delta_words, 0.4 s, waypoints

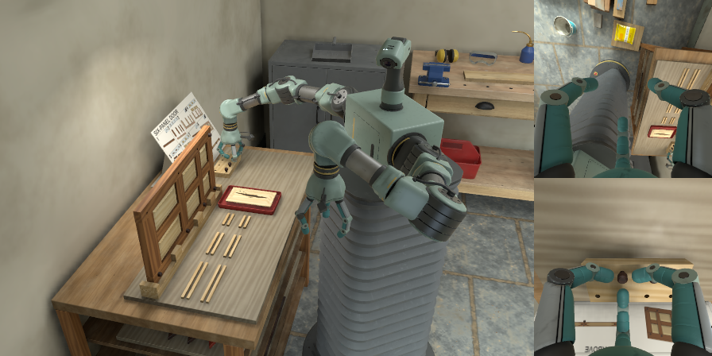R -181 1139 1970, 0 100 0, -71 0 -71, 28, tips 0 -22 132, 19 11 133, -19 11 132. L 120 777 1011, 0 100 0, -94 0 -33, 80, tips 0 48 146, 41 -24 147, -41 -24 147. Base. Camera 2012, -1 53 85, 100 3 0

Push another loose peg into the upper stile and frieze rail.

R right 1 down 6 tipaway 0 close 1t500500500i500499500m500500500 L right 0 tipaway 0 open 1t500499500i500500500m500500500
